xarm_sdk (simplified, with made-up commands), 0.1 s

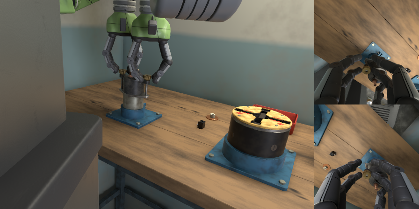R 421 -109 135, 0 0 -100, -17 99 0, 21, tips 18 -19 146, 18 18 147, -18 19 147, -18 -19 147. L 498 -27 136, 0 0 -100, 17 -99 0, 21, tips 18 18 147, 18 -19 147, -18 -19 147, -18 19 147. Camera -175 -173 274, 94 6 -34, 9 -99 7
right.set_servo_cartesian([420.5, -108.5, 135.3, 179.8, 0.2, -170.4])
right.set_gripper_position(141)
right.move_thumb(18.4, -18.5, 146.4)
right.move_index(18.4, 18.4, 146.7)
right.move_middle(-18.4, 19.1, 146.8)
right.move_ring(-18.4, -18.9, 146.6)
left.set_servo_cartesian([497.9, -26.6, 135.8, 180.0, -0.1, 9.8])
left.set_gripper_position(142)
left.move_thumb(18.4, 18.3, 146.6)
left.move_index(18.4, -18.7, 146.8)
left.move_middle(-18.4, -19.2, 146.6)
left.move_ring(-18.4, 19.2, 146.7)

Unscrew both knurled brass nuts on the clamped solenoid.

right.set_servo_cartesian([420.7, -108.4, 135.6, 179.8, 0.1, -168.9])
right.set_gripper_position(88)
right.move_thumb(18.4, -15.4, 146.4)
right.move_index(18.4, 13.4, 146.7)
right.move_middle(-18.4, 13.1, 146.8)
right.move_ring(-18.4, -13.9, 146.6)
left.set_servo_cartesian([497.4, -26.0, 136.1, 180.0, -0.1, 11.3])
left.set_gripper_position(85)
left.move_thumb(18.4, 13.3, 146.6)
left.move_index(18.4, -13.7, 146.8)
left.move_middle(-18.4, -14.2, 146.6)
left.move_ring(-18.4, 14.2, 146.7)
